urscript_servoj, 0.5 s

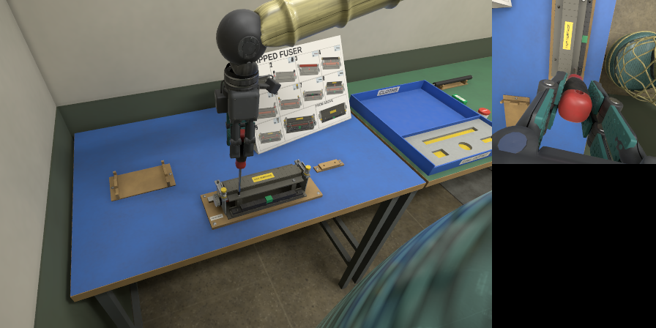R joints 122 55 56 128 -81 -73 4, 575 -221 239, 0 0 -100, -89 46 0, 31. Torso joints 703. Base. Camera 174 101 671, 55 -47 -69, -63 -78 3
servoj([2.1221, 0.9559, 0.9691, 2.2342, -1.4074, -1.2782, 0.0684])
rq_move(184)
set_torso([0.703])
set_base([0.000, 0.000, 0.0000])

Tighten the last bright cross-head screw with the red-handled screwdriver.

servoj([2.1620, 0.9442, 0.9140, 2.2422, -1.4007, -1.2438, 1.0838])
rq_move(206)
set_base([0.000, 0.000, 0.0001])
